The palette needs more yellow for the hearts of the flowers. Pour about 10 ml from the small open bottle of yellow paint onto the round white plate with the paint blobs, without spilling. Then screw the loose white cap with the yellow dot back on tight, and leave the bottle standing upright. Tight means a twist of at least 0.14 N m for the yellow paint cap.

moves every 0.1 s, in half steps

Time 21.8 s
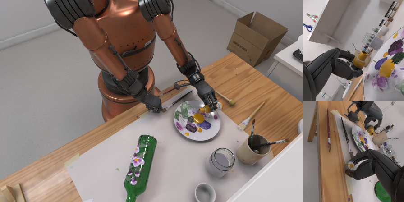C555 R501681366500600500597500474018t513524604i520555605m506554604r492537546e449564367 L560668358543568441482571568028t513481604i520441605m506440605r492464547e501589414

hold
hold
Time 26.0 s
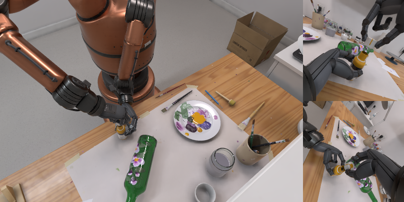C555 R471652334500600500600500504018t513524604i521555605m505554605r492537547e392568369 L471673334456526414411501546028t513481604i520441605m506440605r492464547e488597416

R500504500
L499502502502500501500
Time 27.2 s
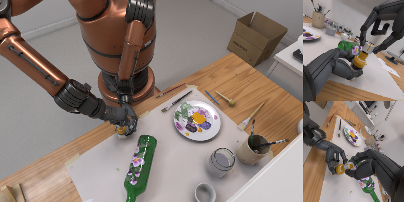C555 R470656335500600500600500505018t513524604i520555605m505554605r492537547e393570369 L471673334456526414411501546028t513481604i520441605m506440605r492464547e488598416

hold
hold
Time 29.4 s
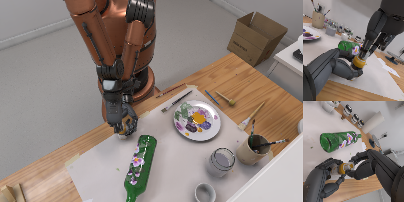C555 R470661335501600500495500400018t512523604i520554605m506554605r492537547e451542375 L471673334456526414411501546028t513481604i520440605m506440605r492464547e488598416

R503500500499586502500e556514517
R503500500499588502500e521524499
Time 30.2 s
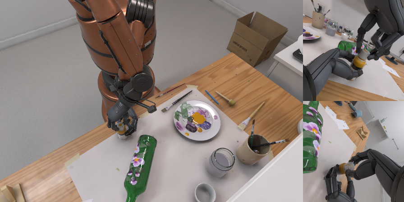C555 R470661335499600500416500445018t512524604i520554605m506554605r492537547e459550375 L471673334456526414411501546028t513481604i520440605m506440605r492464547e488598416

hold
Rt505514496
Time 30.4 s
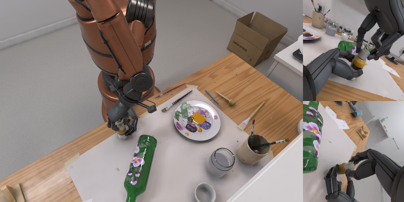C555 R471661335500600501416500446018t512524604i520555605m506554605r492537547e459550375 L471673334456526414411501546028t513481604i520440605m506440605r492464547e488598416

hold
Rt504511497i498493498
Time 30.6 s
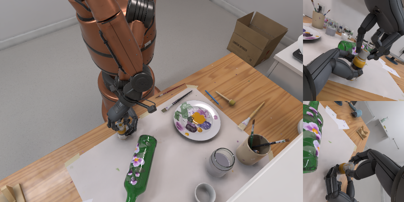C555 R471661335500600501416500446018t513524604i520555605m506554605r492537547e459550375 L471673334456526414411501546028t513481604i520440605m506440605r492464547e488598416

Rt501504499i499497499m500499500
Rt499499500i500501500m500501500
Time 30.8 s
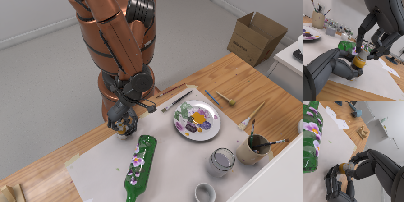C555 R471661335500600500416500446019t513523604i520555605m506554605r492537547e459550375 L471673334456526414411501546028t513481604i520440605m506440605r492464547e488598416

Rt499497500i501503500m500503500
Rt500495500i500504500m500505500
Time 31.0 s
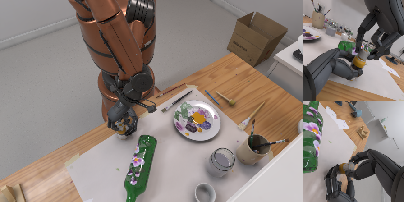C555 R471661335500600500416500446022t512522604i520557605m506556605r492537547e459550375 L471673334456526414411501546028t513481604i520440605m506440605r492464547e488598416

hold
Ri500502500
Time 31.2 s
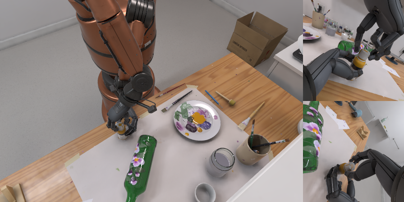C555 R471661335500600501416500446027t512519604i520559605m506559605r492537547e459551375 L471673334456526414411501546028t513481604i520440605m506440605r492464547e488598416

Ri500501500m500502500r500499502
R499500502500496500500t500497500i500504500m500504500r500499504
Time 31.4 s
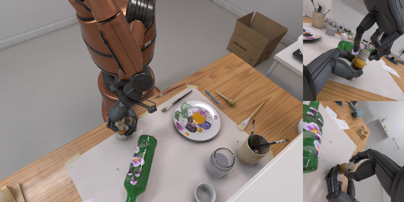C555 R471661335500600501416500446029t512518604i520560605m506560605r492536547e459551375 L471673334456526414411501546028t513481604i520440605m506440605r492464547e488598416

R498500499499464502500r500499505
R498498496497424500500t501497500r500499505
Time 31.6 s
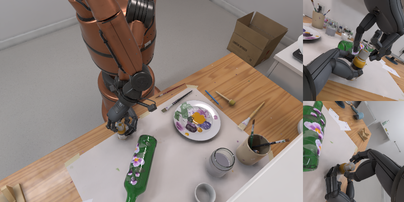C555 R471661335499600500423500436033t512516604i520562605m506563605r492535550e459549375 L471673334456526414411501546028t513481604i520440605m506440605r492464547e488598416

R498498499500408500500r500499504
R497500503501410498500r500499504e474472500
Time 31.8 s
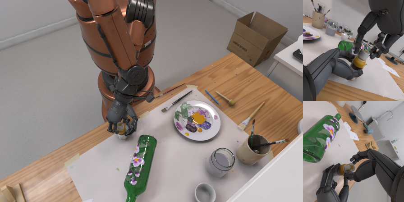C555 R471661334500600500450499414035t513515604i520563605m506564605r492535553e459545377 L471673334456526414411501546028t513481604i520440605m506440605r492464547e488598416

R497502503501412498500e441484480
R499500502500412500500e414494469
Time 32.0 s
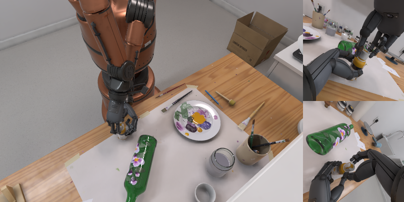C555 R470661335500600500473500404036t513515604i520563605m506564605r492534555e453543375 L471673334456526414411501546028t513481604i520440605m506440605r492464547e488598416

R501498498500408500500
R501498498500404500500
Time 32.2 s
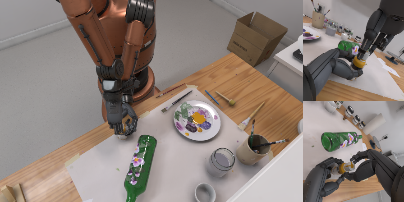C555 R470661335499600500515500401036t513515604i520564605m506564605r492534555e443543372 L471673334456526414411501546028t513481604i520440605m506440605r492464547e488598416

R501500498500402497500
R500500497500402497500
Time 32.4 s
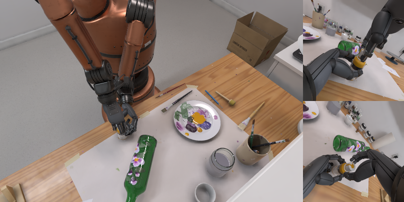C555 R471661335499600501550501413036t513515604i520564605m506564605r492534555e433544369 L471673334456526414411501546028t513481604i520440605m506440605r492464547e488598416

R498498496500406497500
R500498497500414497500
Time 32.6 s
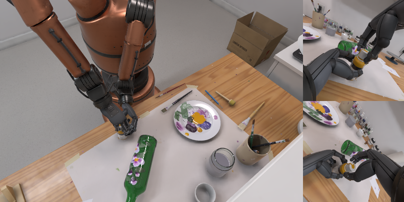C555 R471661336500600501578501437036t513515604i520564605m506564605r492534555e420547368 L471673334456526414411501546028t513481604i520440605m506440605r492464547e488598416

R499500494500418500500
R496500492498414499500e378618504
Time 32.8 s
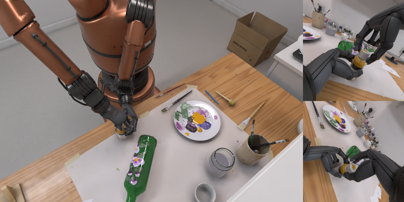C555 R471662336499600501593501464036t513515604i520564605m506564605r492534555e405557367 L471673334456526414411501546028t513481604i520440605m506440605r492464547e488598416

R493496489498414496500e420618507
R499494494501444496500e465574505 Lt498484496m499508498
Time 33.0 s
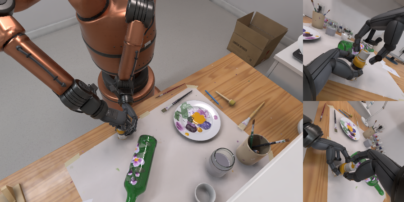C555 R470661335500600500600500497036t513515604i520564605m506564605r492534555e396569368 L471673334456526414411501546028t513481604i520440605m506440605r492464547e488598416

hold
R500498500500498500500
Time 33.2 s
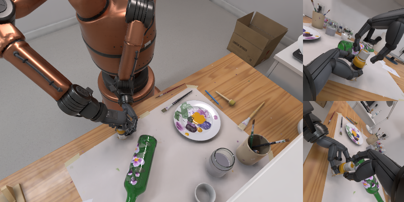C555 R470661334500600500600500505036t513515604i520564605m506564605r492534555e395572368 L471673334456526414411501546028t513481604i520440605m506440605r492464547e488598416

hold
hold
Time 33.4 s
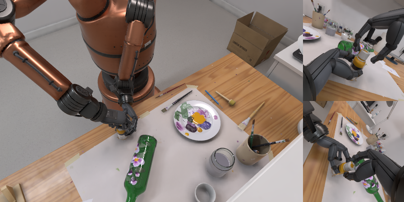C555 R470661335500600500600500505036t513515604i520564605m506564605r492534555e395572368 L471673334456526414411501546028t512481604i520440605m505440605r492464547e488598416

R504500498t500503500i500498500m500498500
R507500498t500504500 Lt499480494i499511497m500511496
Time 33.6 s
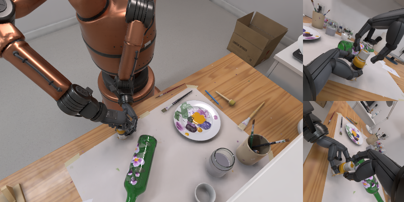C555 R470661334500600500600500505035t513515604i520563605m506563605r492534555e395572368 L471673334456526414411501546028t512481604i520440605m505440605r492464547e488598416

Rt500504500i500496500m500495500 Lt499479494i499512497
Rt500506500i500493500m500494500
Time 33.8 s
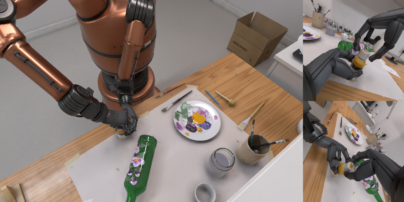C555 R471661334500600500600500505031t513518604i520561605m506561605r492534555e395572368 L471673334456526414411501546028t513481604i520441605m506441605r492464547e488598416

Rt500508499i500496500m500496499r500500499
Rt500503500i500497500m500496500r500499500
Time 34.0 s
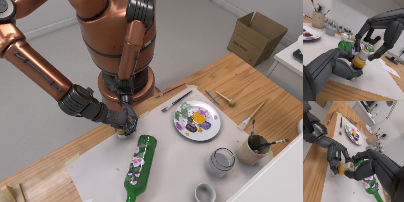C555 R471661334500600500600500505024t513521604i520557605m506557605r492534555e395572368 L471673334456526414411501546028t513481604i520441605m506441605r492464547e488598416

Rt500498500i500495500m500495500
hold
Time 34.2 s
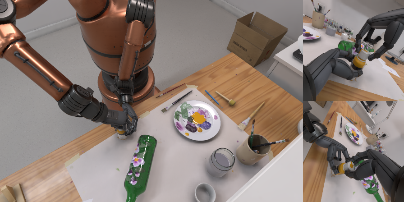C555 R471661334500600500600500505022t513521604i520556605m506555605r492533555e395572368 L471673334456526414411501546028t513481604i520441605m506441605r492464547e488598416

Rt499500500i500497500m500498500
Rt501510498i499498499m499498499r500501499
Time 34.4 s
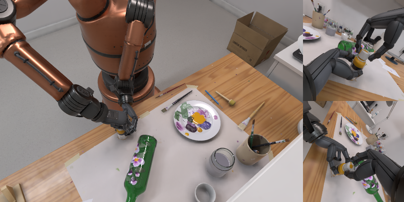C555 R471661334500600500600500505022t513519604i520554605m506553605r492533555e395572368 L471673334456526414411501546028t512481604i520441605m506441605r492464547e488598416

Rt501517496i499495498m499496498r500500497
R500498500500506500500t501512497i499496498m500497498
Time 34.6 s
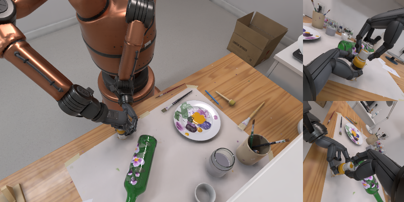C555 R471661334500600500600500505019t512522604i520555605m505553605r492534554e395572368 L471673334456526414411501546028t513481604i520441605m506441605r492464547e488598416

R503500500500538500500t501512497i499493498m500495498r500500498
R504500501500570500500t502513497i499491498r500500498
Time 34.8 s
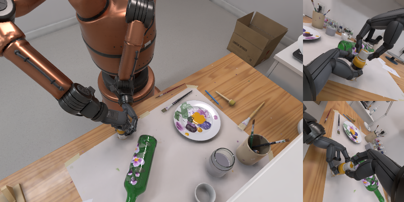C555 R471661334500600500600500493018t512522604i520554605m505552604r492533553e396569368 L471673334456526414411501546028t513481604i520441605m506441605r492464547e488598416

R503500503500582500500t503515496m500495498r500500498
R502500501500584500500t504519495i499491498m500494498r500500498e623396498
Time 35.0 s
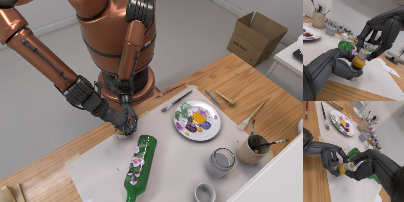C555 R471661335500600501593500463018t511522604i520553605m505551604r492534551e405557367 L471673334456526414411501546028t513481604i520441605m506441605r492464547e488597416

R500498500500586500500t505521493i498491496m500493497r500500498
R498498496499590502500r500500498
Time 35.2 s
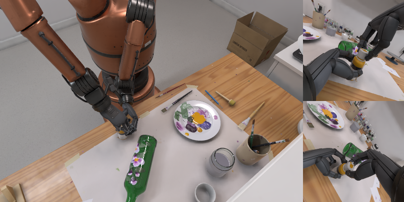C555 R471661335501600501576500435017t511522604i520553605m505551604r492534550e419548368 L471673334456526414411501546028t513481604i520441605m506441605r492464547e488597416

R498500496499590502500r500501498 Lt500479494
R498498499497590503500i499490497r500501498e608482519
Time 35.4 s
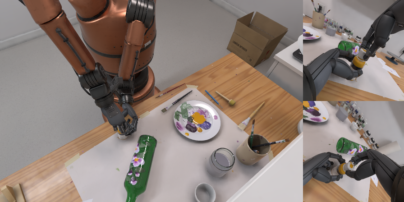C555 R471661334501600501550500413017t511523604i519553605m505552604r492534549e432544369 L471673334456526414411500546028t513481604i520441605m506441605r492464547e488597416

R500498500497592503500
R502498501499590502500
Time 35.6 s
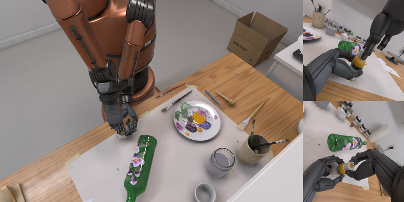C555 R470661334500600500518500402017t511523604i520554605m506552604r492535548e442543371 L471673334456526414411500546028t513481604i520441605m506441605r492464547e488598416

R502498501499580502500t505520494r500501499
R502498501499570502500
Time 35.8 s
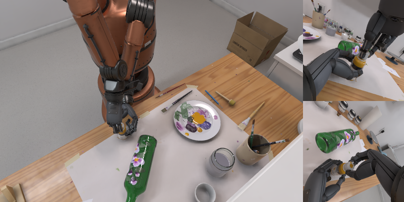C555 R470661334500600500494500400017t511523604i520554605m506552604r492535548e451543374 L471673334456526414411500546028t513481604i520441605m506441605r492464547e488598416

R503498500500564500500e543510514
R504498501500560500500
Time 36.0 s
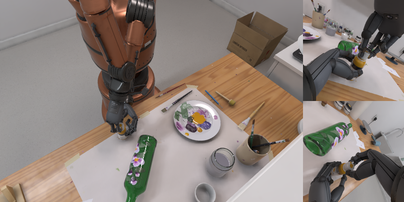C555 R470661334500600500463500407017t510523604i521554605m506552604r492535547e456544376 L471673334456526414411501546028t513481604i520441605m506440605r492464547e488598416

R504498501500560500500t507520494r500501500
R503498500500562500500
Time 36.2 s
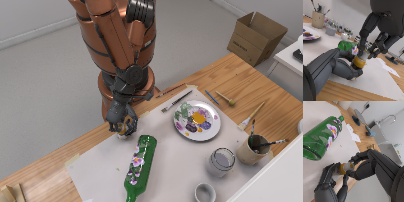C555 R470661334500600500444500417017t509523604i521553605m506553605r492536547e458546376 L471673334456526414411501546028t513481604i520441605m506440605r492464547e488598416

R503498500500562500500t510520493m499491496
R503500503502560501500
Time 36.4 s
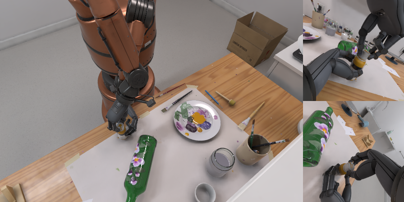C555 R470661334500600499426500433016t508524604i521553605m506553605r492536547e459548376 L471673334456526414411501546028t513481604i520440605m506440605r492464547e488598416

R503500503503540500500
R503500500501516498500t512519494m499490496
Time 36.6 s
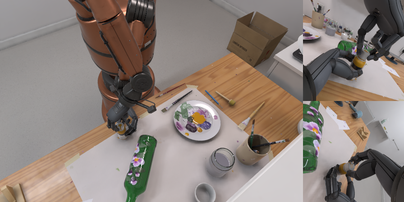C555 R470661335500600500416500446016t508525603i521553605m505553605r492536547e459551375 L471673334456526414411501546028t513481604i521440605m506440605r492464547e488597416

R503498500
Rt514519494i497489496
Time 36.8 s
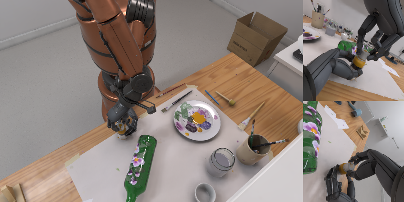C555 R470661335500600500415500447016t508525604i521553605m505553605r492536547e459551375 L471673334455526414411501546028t513480604i521440605m506440605r492464547e488597416

hold
hold
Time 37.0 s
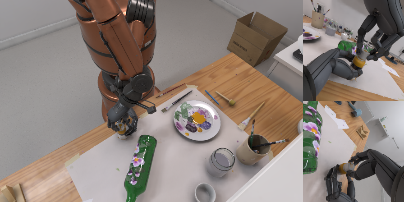C555 R470661335500600500415500447016t508524604i521553605m505552605r492536547e459551375 L471673334455526414411501546028t513480604i521440605m506440605r492464547e488597416

Rt515519493m500491496
hold
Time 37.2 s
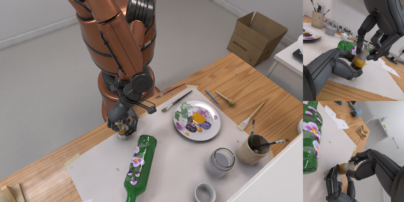C555 R470661335500600500415500447016t508524604i520553605m505552605r492536547e459551375 L471673334455526414411501546028t513480604i521440605m506440605r492464547e488597416

Rt510513497i498493498m500494498
Rt502503500i500498500m500499500
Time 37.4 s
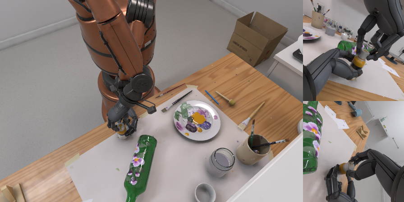C555 R470661335500600500415500447016t509524604i520554605m505552605r492536547e459551375 L471673334455526414411501546028t513480604i521440606m506440606r492464547e488597416

Rt499499500i500501500m500502500
Rt500497500i500503500m499503500
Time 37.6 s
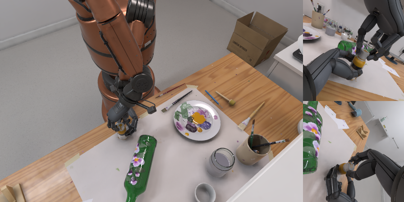C555 R470661335500600500415500447018t507523604i521554605m505554605r492536547e459551375 L471673334455526414411501546028t513480604i521440605m506440606r492464547e488597416

Rt502494500i500507500m499506500r500500501
Rt504493500i499509500m500508500r500499504
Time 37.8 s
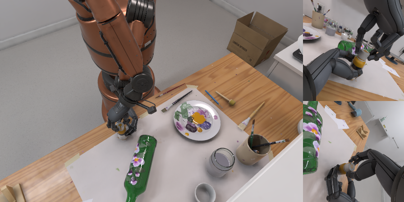C555 R471661335500600500415500447023t508521604i521557605m504556605r492536547e459551375 L471673334456526414411501546028t513480604i521440605m506440605r492464547e488598416

Rt504495500i499505500r500499504
Rt503498500m501503500r500499504
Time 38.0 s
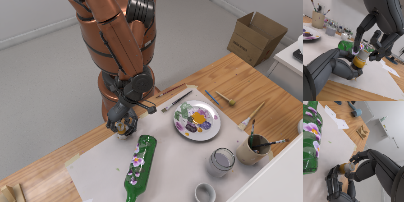C555 R471661335500600500415500447031t510517604i520562605m505561605r492536549e459551375 L471673334456526414411501546028t513480604i521440605m506440605r492464547e488598416

R499498502t502494500i500506500m500506500r500499504 Lt500487497i499508498m499508498
R498490499r500499504 Lt500497500i500502500m500502500
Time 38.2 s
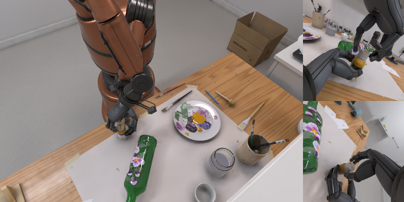C555 R471661335500600500415500447035t512515604i520563605m505563605r492535552e459551375 L471673334456526414411501546028t513481604i521440605m506440605r492464547e488598416

R498480499m500505500r500499503 Lt500501500i500498500m500498500
R497468500497500500500 Lt500503500i500496500m500496500
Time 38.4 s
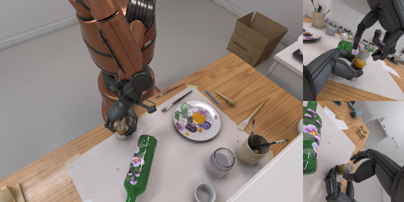C555 R471660334500600500415500447042t512512604i520567605m505567605r492534554e458549375 L471673334456526414411501546030t513482605i521440606m506440606r492464547e488598416

R492458504494496501500 Lt500506500i500493500m500493500r500500501
R483456504488490498500 Lt499517499i499484499m500485499r500501504
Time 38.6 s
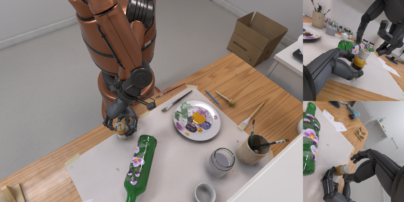C555 R470655335500600498416499446045t512511604i520568605m505568605r492534555e457545376 L471673334456526414411501546036t513484605i521436605m506436606r492464547e488598416

R472460506481486498500 Lt500514500i499488500m499488500r500501504
R464466509475482495500 L502498504t500509500r500501505
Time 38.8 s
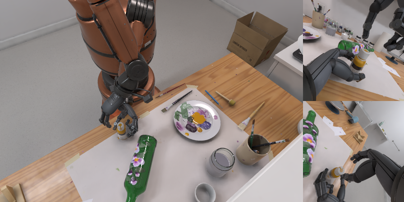C555 R467650335501600491419496442045t512511604i520568605m505568605r492534555e457539379 L471673334456526414411501546056t513495604i520426605m506426605r492465550e488598416

R458470510473480496500 L505496512m499498500r500501504e497488497
R457472511473480496500 L514492527r500501504
